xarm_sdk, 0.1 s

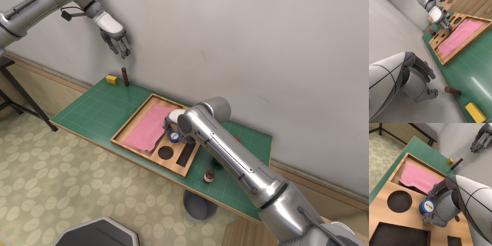R 582 -178 43, 0 0 -100, 25 97 0, 32, tips 15 26 134, 26 75 136, 7 73 135, -11 46 60. L 766 185 177, 19 0 -98, -1 100 0, 26, tips 15 -29 134, 26 -72 136, 7 -72 135, -11 -44 71. Base. Camera 252 -315 574, 59 19 -78, 41 -91 9
right.set_servo_cartesian([582.3, -178.1, 43.0, 179.9, -0.1, 165.5])
right.set_gripper_position(260)
right.move_thumb(14.5, 25.8, 133.9)
right.move_index(26.4, 74.5, 135.5)
right.move_middle(6.8, 72.9, 135.2)
right.move_ring(-11.0, 46.5, 60.0)
left.set_servo_cartesian([766.2, 184.5, 177.4, -179.8, 11.0, -179.4])
left.set_gripper_position(214)
left.move_thumb(15.1, -29.4, 133.9)
left.move_index(25.5, -71.7, 135.6)
left.move_middle(7.0, -71.7, 135.3)
left.move_ring(-10.8, -43.6, 71.0)
base.move(0.0, 0.0, 0.0)

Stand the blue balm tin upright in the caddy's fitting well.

right.set_servo_cartesian([582.5, -178.1, 39.5, 179.9, -0.1, 165.5])
right.set_gripper_position(138)
right.move_thumb(15.5, 44.7, 129.1)
right.move_index(24.8, 65.4, 133.3)
right.move_middle(6.6, 64.0, 132.3)
right.move_ring(-11.0, 46.3, 60.3)
left.set_servo_cartesian([766.2, 184.4, 177.5, -179.8, 11.0, -179.4])
left.set_gripper_position(216)
left.move_thumb(14.8, -29.5, 133.9)
left.move_middle(7.1, -72.0, 135.1)
left.move_ring(-10.8, -42.9, 71.0)
